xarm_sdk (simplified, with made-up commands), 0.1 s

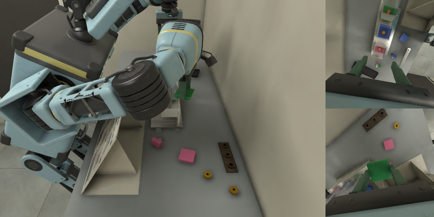R 466 -89 259, 1 -1 -100, -34 -94 0, 57. L 417 251 323, 1 -1 -100, -100 -1 -1, 68. Base. Camera 389 -760 690, 0 80 -60, 100 0 0
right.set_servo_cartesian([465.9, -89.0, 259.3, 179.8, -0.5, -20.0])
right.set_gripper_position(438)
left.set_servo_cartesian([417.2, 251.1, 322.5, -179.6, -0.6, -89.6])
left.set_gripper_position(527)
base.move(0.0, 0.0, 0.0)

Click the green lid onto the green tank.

right.set_servo_cartesian([452.1, -43.1, 281.3, 180.3, -0.2, -15.0])
right.set_gripper_position(360)
left.set_servo_cartesian([417.1, 251.1, 322.5, -179.5, -0.6, -89.6])
base.move(-0.2, 0.2, 0.0)
